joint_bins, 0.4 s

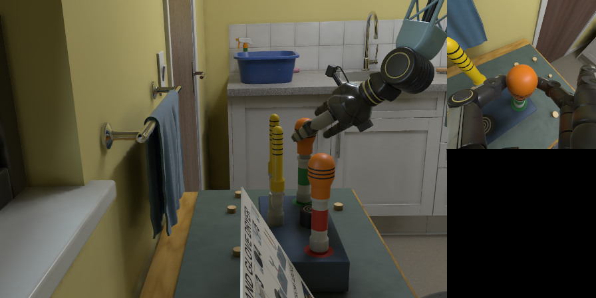R joints -29 25 -13 133 89 -45 62, 641 -41 272, 50 -65 -58, -79 -61 1, 44, tips 0 -35 175, 30 107 171, 0 33 177, -30 95 176. Torso joints 524. Camera 1135 987 577, -25 -92 -29, -96 27 -3

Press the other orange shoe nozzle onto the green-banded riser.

129 136 128 128 121 129 139 49 128 128 128 128 128 128 128 128 128 128 128 128 128
